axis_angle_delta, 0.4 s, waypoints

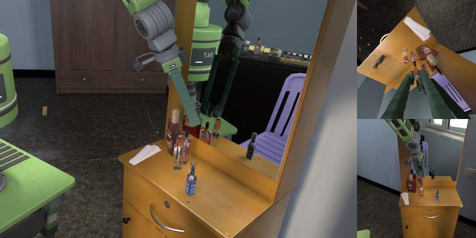R 732 331 917, 27 38 -88, -67 73 12, 16. Camera 1102 -460 1318, -42 80 -43, 86 51 10

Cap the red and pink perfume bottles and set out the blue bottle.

position: 0.0 0.2 -0.5; rotation: 0.32 0.92 -0.23 0.4; gripper: 0.0
